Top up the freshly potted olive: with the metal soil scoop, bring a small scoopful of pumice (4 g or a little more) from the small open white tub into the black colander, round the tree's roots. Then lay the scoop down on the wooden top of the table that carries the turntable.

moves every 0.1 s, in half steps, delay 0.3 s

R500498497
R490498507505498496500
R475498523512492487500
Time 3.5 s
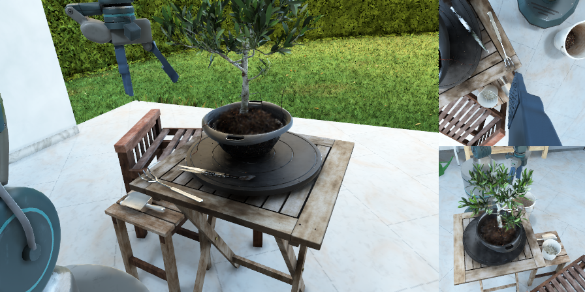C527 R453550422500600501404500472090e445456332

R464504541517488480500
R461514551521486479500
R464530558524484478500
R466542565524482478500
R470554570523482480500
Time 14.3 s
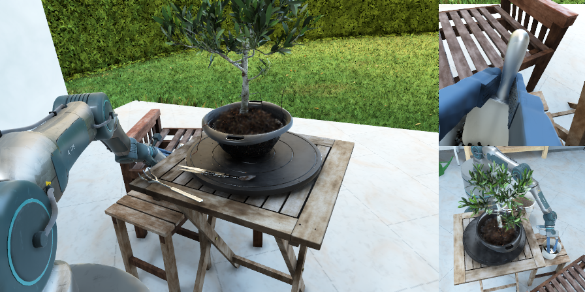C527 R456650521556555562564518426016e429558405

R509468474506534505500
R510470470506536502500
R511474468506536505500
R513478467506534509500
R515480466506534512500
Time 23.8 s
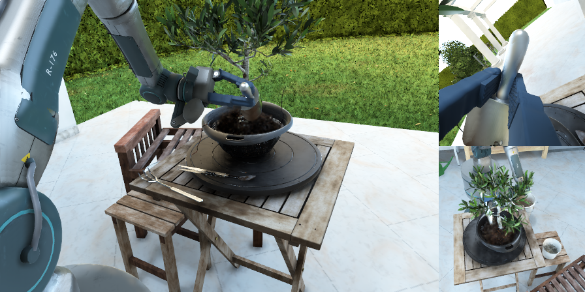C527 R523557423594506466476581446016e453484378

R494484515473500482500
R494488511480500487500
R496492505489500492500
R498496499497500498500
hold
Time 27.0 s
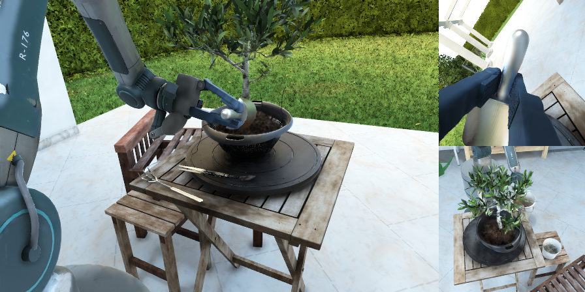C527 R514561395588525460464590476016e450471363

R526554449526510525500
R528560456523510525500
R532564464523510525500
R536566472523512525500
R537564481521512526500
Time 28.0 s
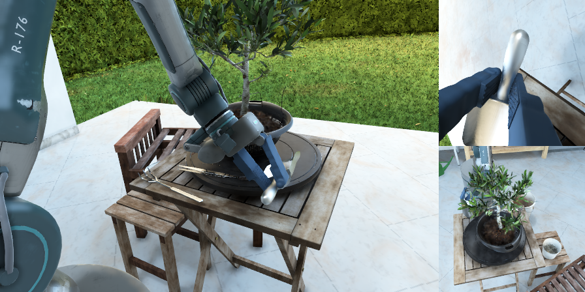C527 R531592374557575468428565525016e467465348

R547536521520514523500
R535534519514510515500
R519532515508504509500
R507530508505502504500
R502526504
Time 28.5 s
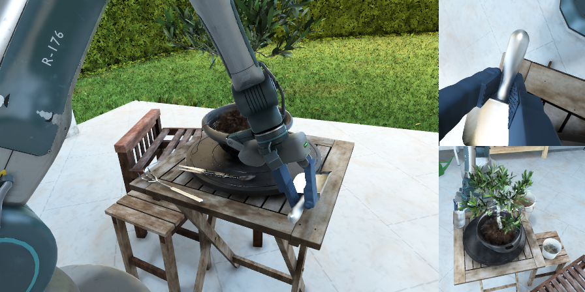C527 R545605378533592477420540546016e483472349

R500524503502500501500
R499522502
R500512500
R498504499500500500500
hold
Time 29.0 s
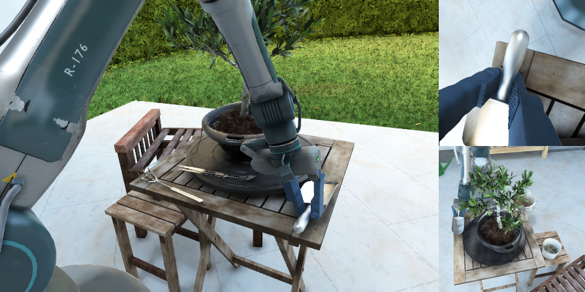C527 R548613381527594480420534549016e490478353

hold
hold
R498504499500500500524
hold
hold
hold
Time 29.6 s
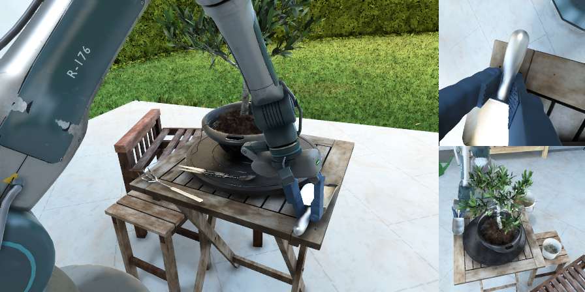C527 R548614381527594480419534549016e490479353

hold
hold
hold
R493502500
R487496500
R480476503
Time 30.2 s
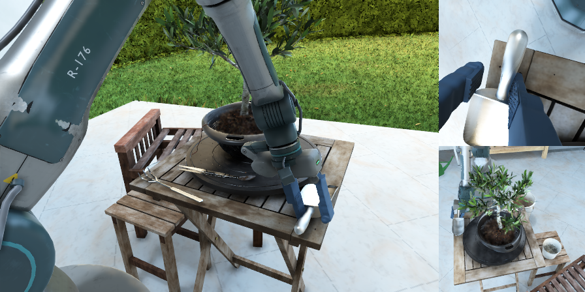C527 R548614381527594479419534549040e490479353

R476454505503500500500
R476438502507498498500
R475436496507496498500
R480446493508498499500
R486462492
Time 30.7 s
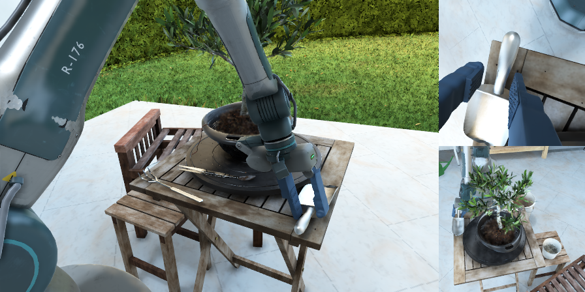C527 R544610383527594480419533549040e486475352

R494480495503500500500
R497494498
hold
hold
hold
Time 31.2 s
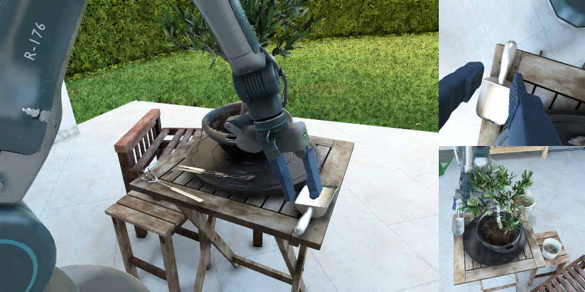C527 R540598382529595486419532549040e478467344

hold
hold
hold
hold
hold
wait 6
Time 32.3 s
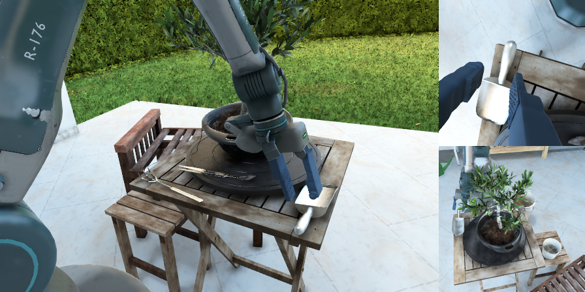C527 R540598382529595486419532549040e479467344

hold
hold
hold
hold
hold
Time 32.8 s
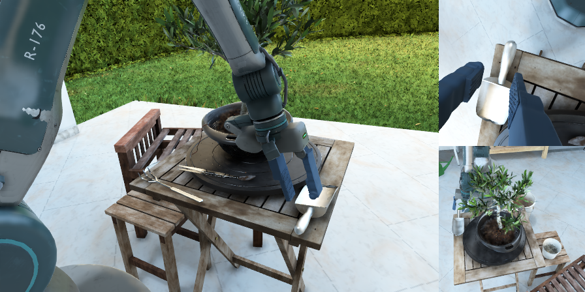C527 R540598382529595486419532549040e479467344

hold
hold
hold
hold
hold
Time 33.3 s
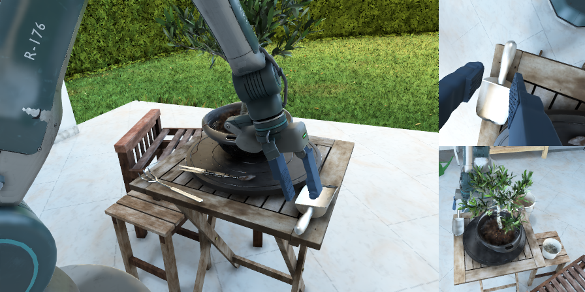C527 R540598382529595486419532549040e479467344

done
